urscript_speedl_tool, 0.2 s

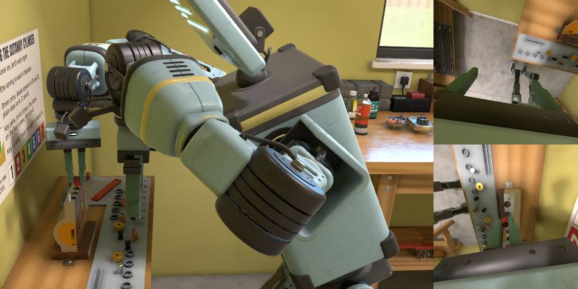R -291 432 958, 1 100 1, -96 1 -28, 12. L -118 342 704, -1 100 0, -11 0 99, 110. Base. Camera 608, 2 34 94, 100 -4 0

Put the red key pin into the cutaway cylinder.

speedl(in_tool([0.019, 0.018, 0.015, 0.00, 0.00, 0.00]), a=5) # right
rq_move(254) # right
speedl(in_tool([0.000, 0.000, 0.000, 0.00, 0.00, 0.00]), a=5) # left
rq_move(0) # left
set_base([0.000, 0.000, 0.00])
